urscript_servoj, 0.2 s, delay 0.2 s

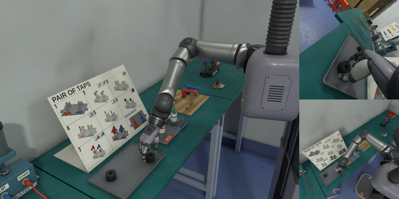R joints 96 21 58 105 -121 -28 43, 436 102 28, 0 0 -100, 48 88 0, 30, tips 13 10 104, 13 69 105, 5 37 62, -8 33 56. Torso joints 767. Base. Camera 228 861 639, 23 -87 -43, -97 -25 -3
servoj([1.6746, 0.3598, 1.0135, 1.8255, -2.1070, -0.4855, 0.7564])
rq_move(159)
set_thumb([0.013, 0.010, 0.104])
set_index([0.013, 0.069, 0.105])
set_middle([0.005, 0.037, 0.062])
set_ring([-0.008, 0.033, 0.056])
set_torso([0.767])
set_base([0.000, 0.000, 0.0000])

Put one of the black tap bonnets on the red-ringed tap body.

servoj([1.6672, 0.3585, 1.0135, 1.8217, -2.1174, -0.4845, 0.7612])
rq_move(180)
set_thumb([0.013, 0.015, 0.104])
set_index([0.013, 0.064, 0.105])
set_ring([-0.008, 0.033, 0.055])
set_base([0.000, 0.000, -0.0001])
